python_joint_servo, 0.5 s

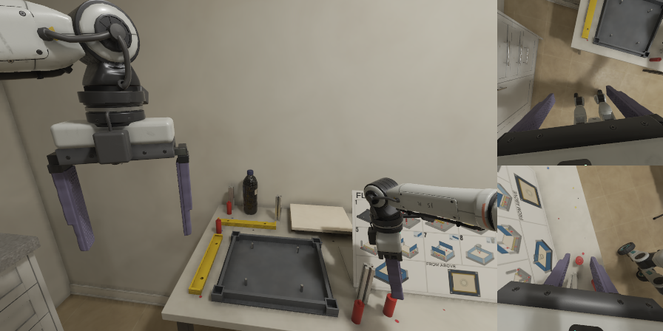R joints 101 51 -122 62 -83 87 -36, 492 -510 903, -21 -20 -96, -70 72 0, 50. L joints 129 14 -106 71 -53 98 -126, 476 65 1182, 0 0 -100, 0 -100 0, 128. Torso joints 373. Base. Head -15 19. Camera 160 -23 1385, 91 -24 -33, -25 -97 0
right.servo_j([1.769, 0.886, -2.126, 1.078, -1.441, 1.526, -0.630])
right.gripper.move(0.050)
left.servo_j([2.254, 0.236, -1.846, 1.231, -0.918, 1.711, -2.193])
left.gripper.move(0.128)
torso.move(0.373)
base.move(0.000, 0.000, 0.000)
head.move(-0.256, 0.332)

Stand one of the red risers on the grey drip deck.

right.servo_j([1.702, 0.871, -2.123, 1.055, -1.442, 1.468, -0.627])
